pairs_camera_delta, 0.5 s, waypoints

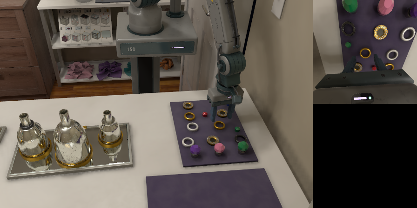R 233 45 1070, 0 77 64, -97 15 -19, 54. Base. Camera 769, 0 -77 -63

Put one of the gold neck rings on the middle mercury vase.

position x=-2 y=+28 z=+20
